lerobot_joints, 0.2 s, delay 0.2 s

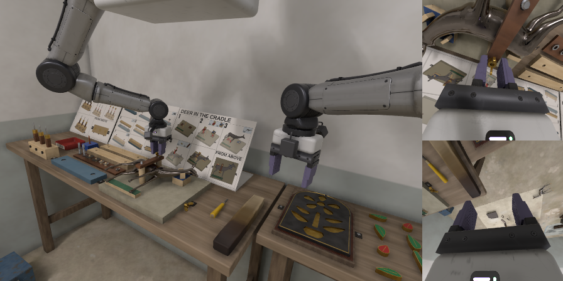R joints -34 52 -34 136 14 -78 67, 108 -264 240, 0 0 -100, -21 -98 0, 70. L joints -18 37 -31 109 21 -74 51, 220 273 134, 0 0 -100, -24 97 0, 22. Torso joints 651. Base. Camera -399 -341 467, 82 48 -31, 52 -85 6
{"right_j1.pos": -33.6, "right_j2.pos": 51.9, "right_j3.pos": -34.4, "right_j4.pos": 135.8, "right_j5.pos": 13.7, "right_j6.pos": -77.8, "right_j7.pos": 67.5, "right_grip.pos": 74, "left_j1.pos": -17.9, "left_j2.pos": 37.1, "left_j3.pos": -30.6, "left_j4.pos": 108.8, "left_j5.pos": 20.7, "left_j6.pos": -73.7, "left_j7.pos": 51.2, "left_grip.pos": 24, "t1.pos": 650.9, "forward.pos": 0.0, "left.pos": 0.0, "turn_left.pos": 0.0}

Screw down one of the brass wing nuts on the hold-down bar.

{"right_j1.pos": -33.6, "right_j2.pos": 51.9, "right_j3.pos": -34.4, "right_j4.pos": 135.8, "right_j5.pos": 13.7, "right_j6.pos": -77.8, "right_j7.pos": 67.5, "right_grip.pos": 74, "left_j1.pos": -17.9, "left_j2.pos": 37.1, "left_j3.pos": -30.6, "left_j4.pos": 108.9, "left_j5.pos": 20.7, "left_j6.pos": -73.8, "left_j7.pos": 51.3, "left_grip.pos": 2, "t1.pos": 650.9, "forward.pos": 0.0, "left.pos": 0.0, "turn_left.pos": 0.0}
